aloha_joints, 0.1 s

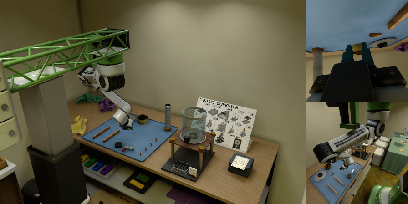R joints -69 83 147 125 5 -64 62, 659 156 92, 65 16 -74, -24 97 0, 24. Torso joints 615. Base. Camera -685 -869 1073, 77 47 -42, 51 -86 -2
[-1.200, 1.446, 2.561, 2.181, 0.089, -1.109, 1.088, 0.25, 0.615, 0.000, 0.000, 0.000]

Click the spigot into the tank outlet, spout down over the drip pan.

[-1.363, 1.395, 2.562, 2.105, 0.238, -0.917, 1.232, 0.25, 0.616, 0.000, 0.000, 0.000]
